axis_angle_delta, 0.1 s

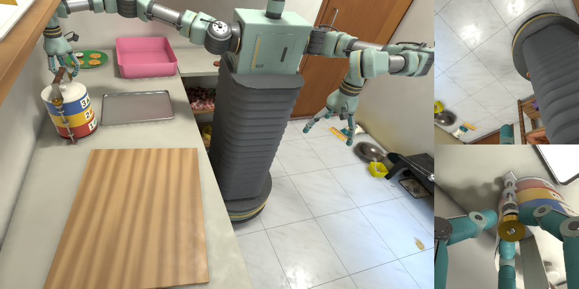R 4 -814 208, 0 0 -100, 89 46 0, 27, tips 0 -20 146, 19 11 146, -19 12 146. L 438 114 237, 0 0 -100, 0 -100 0, 142, tips 0 82 147, 71 -41 147, -71 -41 147. Base. Camera 987 -434 732, -70 20 -69, 18 98 10

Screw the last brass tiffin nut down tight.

right position: -0.2 0.5 0.0; rotation: -0.01 -0.01 -1.00 34.0; gripper: 0.7; thumb: 0.0 1.0 -0.5; index: -1.6 -0.8 -0.8; middle: 1.5 -0.9 -0.8
left position: 0.0 0.0 0.0; rotation: 0.01 -0.99 -0.14 0.1
base: 0.0 0.0 0.0
